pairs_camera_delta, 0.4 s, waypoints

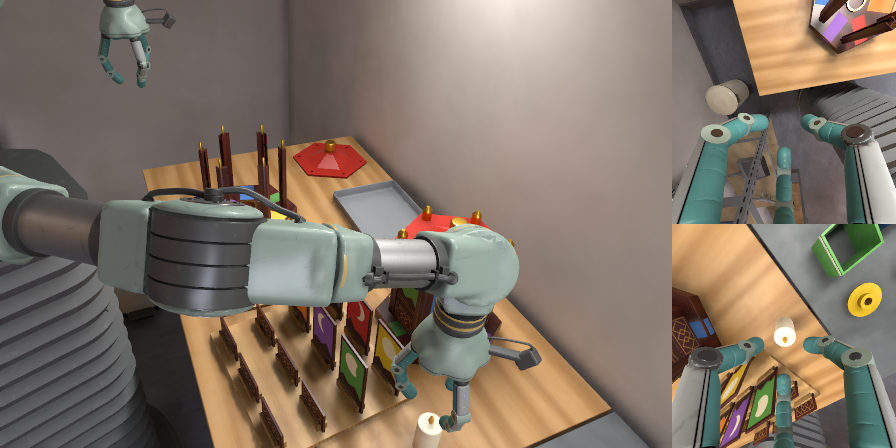R 135 231 694, -5 80 60, -73 38 -57, 52, tips 0 -34 147, 29 17 147, -29 17 147. L -438 -320 1122, -4 80 60, 68 46 -57, 43, tips 0 30 147, 25 -15 147, -25 -15 147. Base. Camera 713, 4 -80 -60

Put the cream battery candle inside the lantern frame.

R: position x=-1 y=+8 z=+7 rotation rx=+0.1 ry=+0.1 rz=-0.1 grip=+1 thumb thumb_x=+0 thumb_y=+0 thumb_z=+0 index index_x=+0 index_y=+0 index_z=+0 middle middle_x=+0 middle_y=+0 middle_z=+0 | L: position x=+0 y=+0 z=+0 grip=+1 index index_x=+0 index_y=+0 index_z=+0 middle middle_x=+0 middle_y=+0 middle_z=+0 | base forward=+0 left=+0 turn_left=+0.0
